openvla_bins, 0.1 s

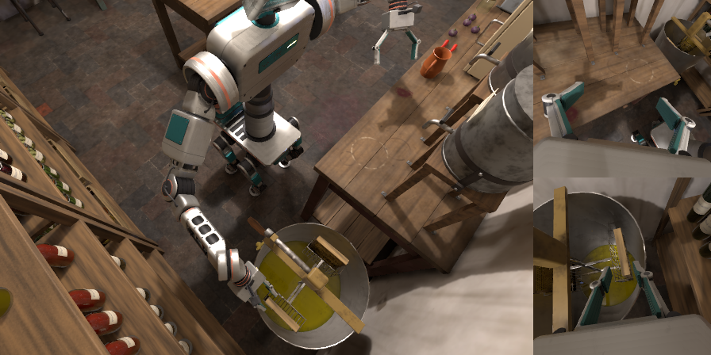R 1 426 914, 43 67 61, -68 68 -27, 47. L 517 -463 1049, 13 92 37, -98 18 -8, 144. Camera 1446, 0 -40 -92

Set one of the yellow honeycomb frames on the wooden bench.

129 130 128 128 128 128 83 128 128 128 128 128 128 255
